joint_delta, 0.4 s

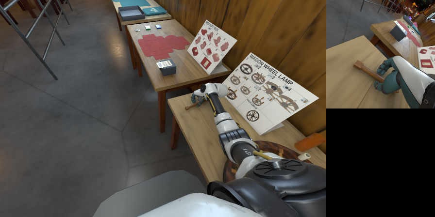R joints 26 28 63 42 -58 -28, 547 -443 817, 0 0 -100, 98 19 0, 27, tips 15 26 125, 23 68 125, 7 68 126, -10 40 66, -21 39 60. Torso joints 407. Base. Camera 68 -31 1503, 58 -21 -78, -34 -94 0

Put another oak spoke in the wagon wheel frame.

R501498495499505497490t500506500i500495500m500494500l499500500 B500500500
